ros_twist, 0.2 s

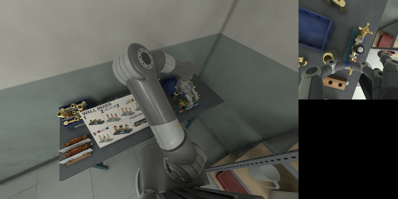R 509 -190 153, 6 -24 -97, -82 -57 9, 10, tips 0 -20 158, 30 95 176, 0 13 160, -30 94 176. Camera 13 147 821, 59 -8 -80, -13 -99 0

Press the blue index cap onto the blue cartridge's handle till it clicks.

twist: {linear: {x: 0.016, y: -0.201, z: 0.042}, angular: {x: 0.02, y: 0.00, z: 0.70}}
gripper: {position: 0.000}
thumb: {thumb_x: 0.000, thumb_y: 0.000, thumb_z: 0.000}
index: {index_x: 0.000, index_y: 0.000, index_z: 0.000}
middle: {middle_x: 0.000, middle_y: 0.000, middle_z: 0.000}
ring: {ring_x: 0.000, ring_y: 0.000, ring_z: 0.000}
